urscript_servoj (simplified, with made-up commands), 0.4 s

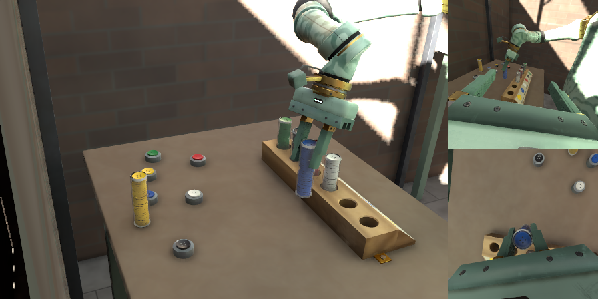R joints 74 47 -79 117 -152 95 25, 484 -173 149, 36 10 -93, 27 -96 0, 31. L joints 0 50 -5 133 -76 59 -85, 332 126 270, 14 -99 -7, -99 -13 -10, 110. Torso joints 360. Base. Camera 988 419 562, -43 -77 -46, -88 48 2
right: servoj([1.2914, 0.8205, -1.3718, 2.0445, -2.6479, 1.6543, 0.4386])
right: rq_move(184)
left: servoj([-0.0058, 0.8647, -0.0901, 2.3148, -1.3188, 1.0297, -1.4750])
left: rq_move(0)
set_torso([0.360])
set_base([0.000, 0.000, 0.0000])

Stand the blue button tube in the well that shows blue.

right: servoj([1.2857, 0.8144, -1.4169, 2.2803, -2.7107, 1.7235, 0.4923])
right: rq_move(207)
left: servoj([-0.0057, 0.8650, -0.0902, 2.3149, -1.3194, 1.0290, -1.4740])
set_base([0.000, 0.000, -0.0001])
